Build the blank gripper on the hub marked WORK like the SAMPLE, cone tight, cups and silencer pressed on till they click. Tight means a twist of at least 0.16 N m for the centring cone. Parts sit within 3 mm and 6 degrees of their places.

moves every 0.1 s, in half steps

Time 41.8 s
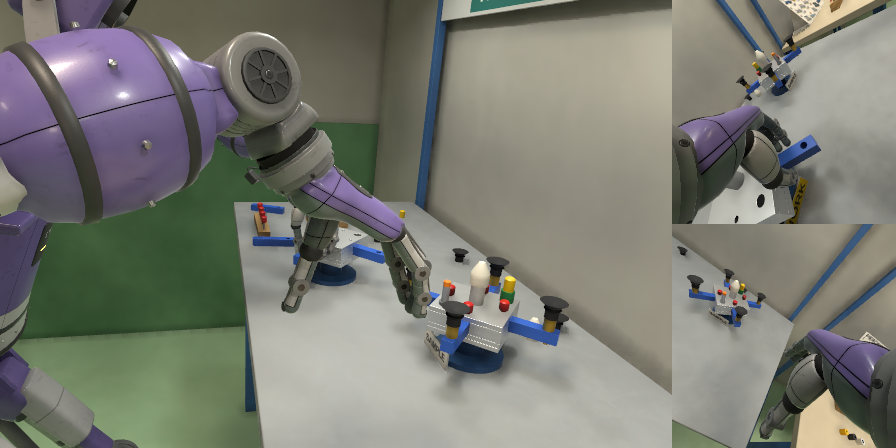C518 R506556359500600500598500521096t515488623i521606624m504606625r487607622e425525307 L493596496504600502414503552036t515479624i524427625m506428625r490460565e415522551

L494462499500504500500
L487450496500508500500
L476452492500518500500
L466462490500526502500
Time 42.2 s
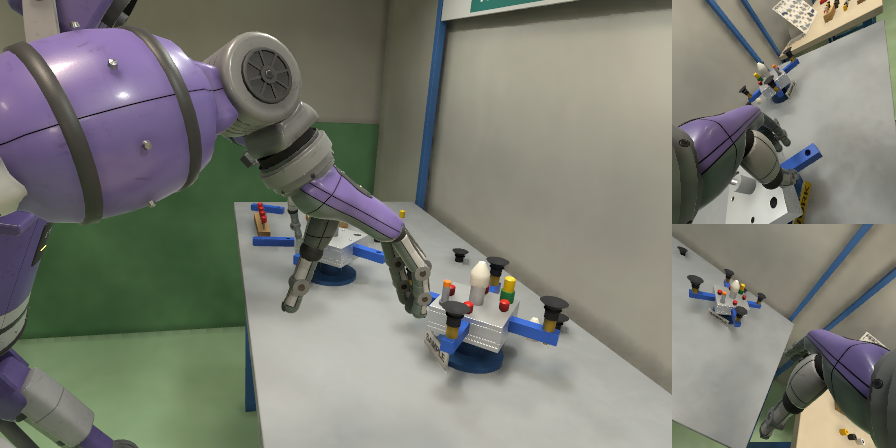C518 R506556359500600500598500521096t515488623i521606624m504606625r487607622e425525307 L490587496505600501418503557036t515479624i524427625m506428625r490460566e410520552

L457476489498532502500
L451486486498534502500
L449494487500536502500e475504509
L449504487500538502500e481504507
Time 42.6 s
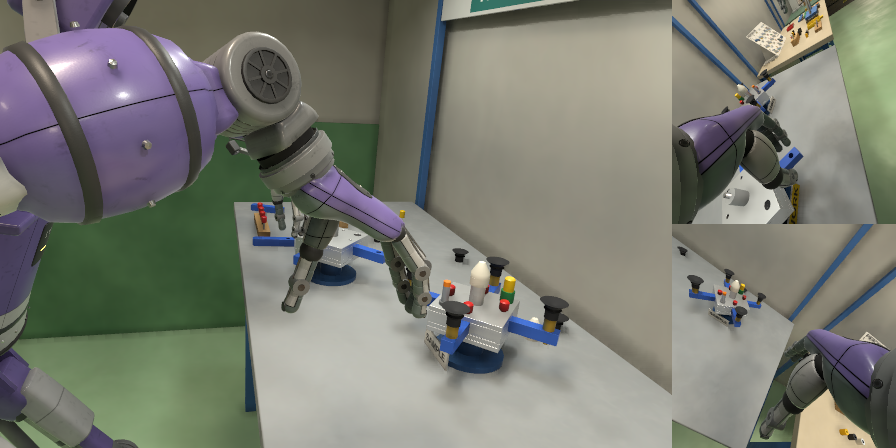C518 R506556359500600500598500521096t515488623i521606624m504606625r487607622e425524307 L479583493504600500435502576036t515479624i524427625m506428625r490460566e404520554

L451512486500536502500e483506505
L451522486500536502500e487510504
L457530489500530502500
L466538492500524502500
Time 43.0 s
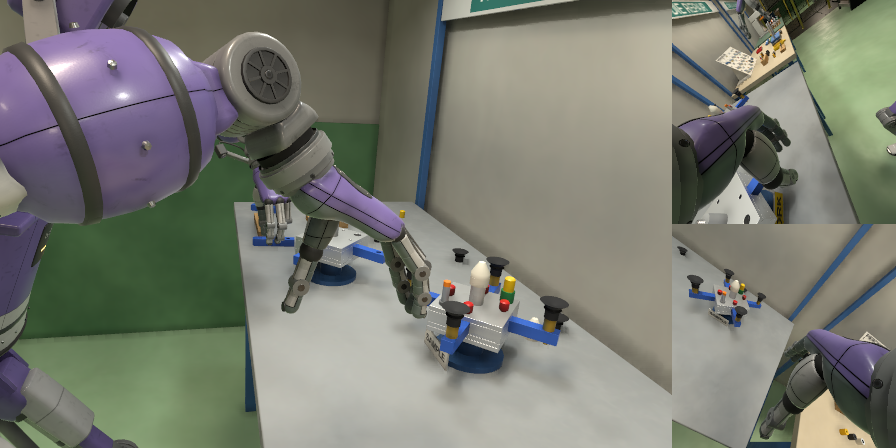C518 R506556359500600500598500521096t515488623i521606624m504606625r487607622e425525307 L469588490503600500456502590036t515479624i524427625m506428625r490460566e401522555

L481534495500514502500
L492526499500506502500
L498514498
hold
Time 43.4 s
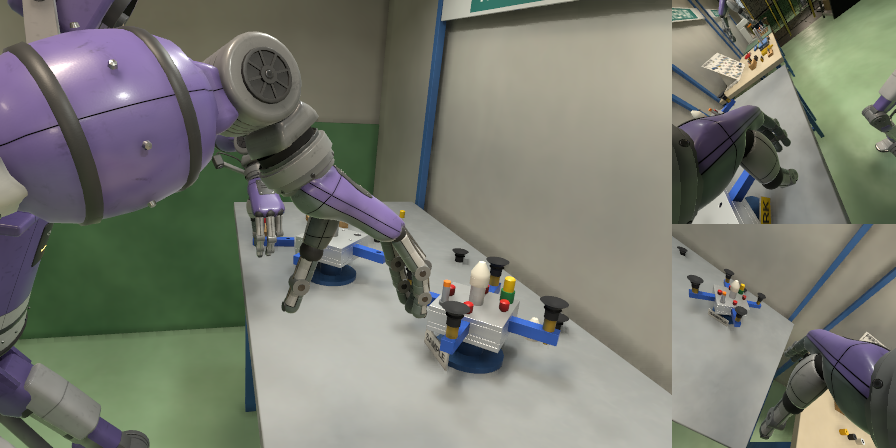C518 R506556359500600500598500521096t515488623i521606624m504606625r487607622e425525307 L467593490502600500462501593036t515479624i524427625m506428625r490460566e402524555

L500500500
hold
B500500501
B502504508
B507511521
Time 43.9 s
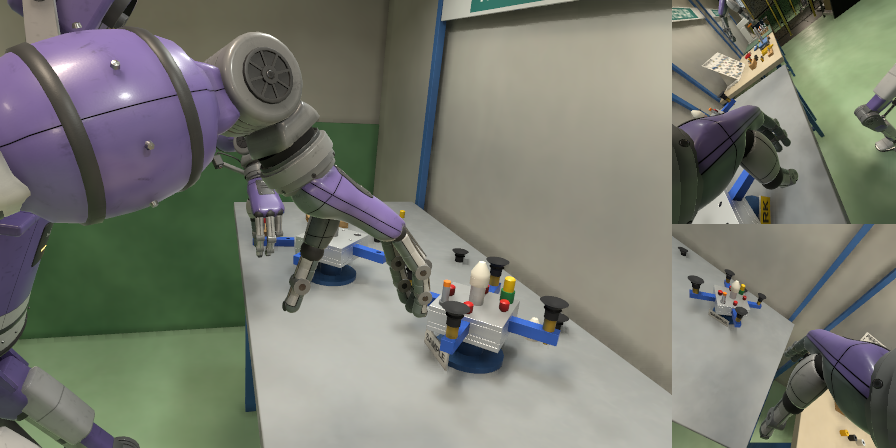C518 R506556359500600500598500521096t515488623i521606624m504606625r487607622e426525308 L466593490502600500462501592036t515479624i524427625m506428625r490460566e401524555

B513519537
B518526549
B521531558
B522533562
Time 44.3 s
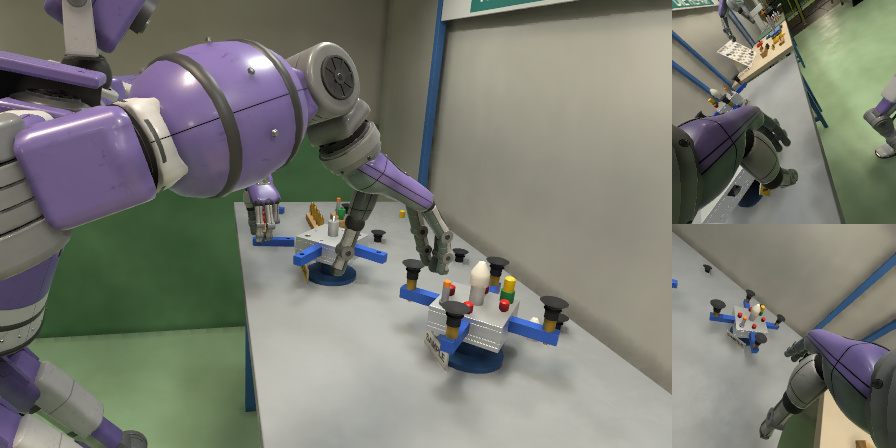C518 R519556389500600500594500534096t515488623i521606624m504606625r487607622e446525327 L461593513502600500449501586036t515479624i524427625m506428625r490460566e388524568

B521534563
B520531559
B517527551
B513520539
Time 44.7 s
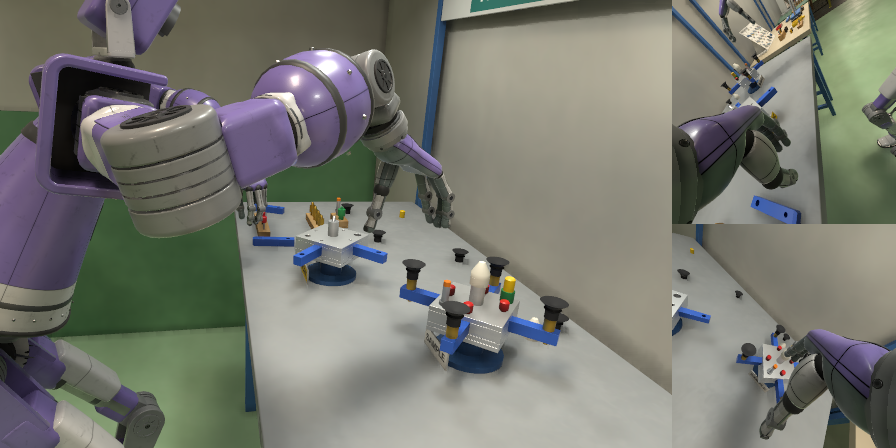C518 R528556429500600500587500550096t515488623i521606624m504606625r487607622e468525355 L450593541502600500435501576036t515479624i524427625m506428625r490460566e369524582

B509513525
hold
hold
hold
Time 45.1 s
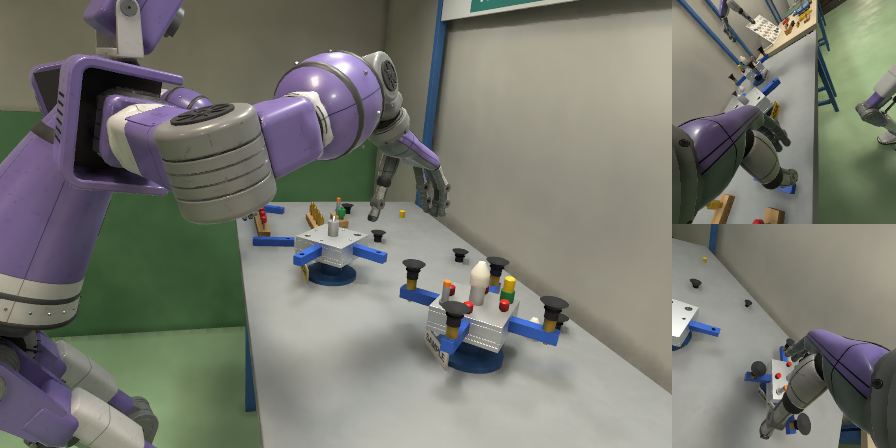C518 R529556440500600500584500554096t515488623i521606624m504606625r487607622e472525362 L447593548502600500432501573036t515479624i524427625m506428625r490460566e363524585

hold
hold
hold
hold
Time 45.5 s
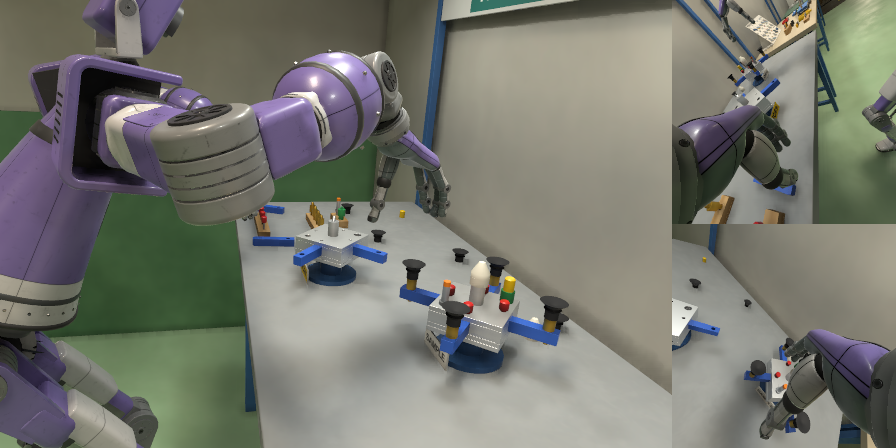C518 R529556439500600500584500554096t515488623i521606624m504606625r487607622e472525362 L447593547502600500432501573036t515479624i524427625m506428625r490460566e363524585

hold
L504502501500504500500
L509504506500508500500
L516508511500514500500
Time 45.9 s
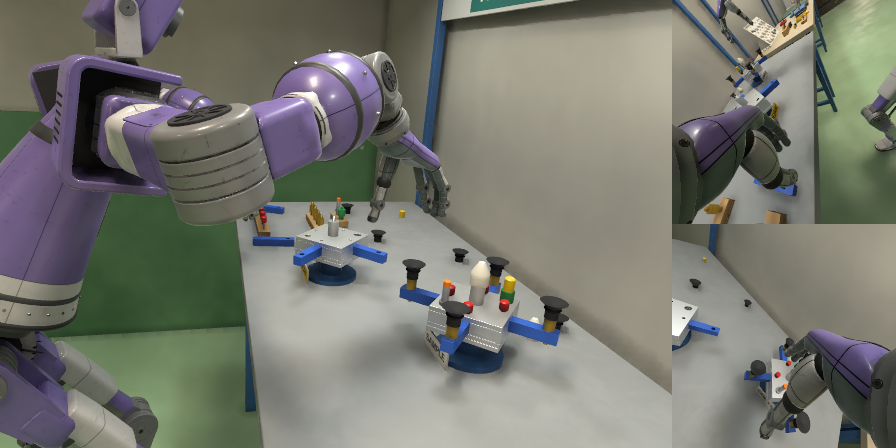C518 R529556439500600500584500554096t515488623i521606624m504606625r487607622e472525362 L448594548502600501434501575036t515479624i524427625m506428625r490460566e365524586

L525512516500522502500
L534516518500530502500
L538520522500536502500
L543522525500538500500
